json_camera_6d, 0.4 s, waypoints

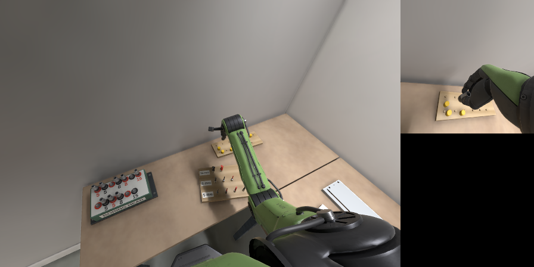R 121 10 796, 1 64 77, 11 -77 63, 6, tips 15 37 124, 24 58 125, 6 58 125, -10 42 56. Base. Head -17 49. Camera 755, 0 -66 -75
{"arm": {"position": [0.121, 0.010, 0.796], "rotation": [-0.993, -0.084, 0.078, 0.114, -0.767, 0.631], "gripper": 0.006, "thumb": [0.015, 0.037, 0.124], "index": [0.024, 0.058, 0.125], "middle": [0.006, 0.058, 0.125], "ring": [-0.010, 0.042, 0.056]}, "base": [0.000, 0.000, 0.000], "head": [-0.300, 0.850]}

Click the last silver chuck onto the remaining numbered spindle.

{"arm": {"position": [-0.005, 0.050, 0.762], "rotation": [-0.958, 0.217, -0.189, -0.288, -0.738, 0.610], "gripper": 0.000, "thumb": [0.017, 0.052, 0.119], "index": [0.022, 0.050, 0.122], "middle": [0.006, 0.050, 0.121], "ring": [-0.010, 0.042, 0.056]}, "base": [0.000, 0.000, 0.002], "head": [-0.297, 0.850]}
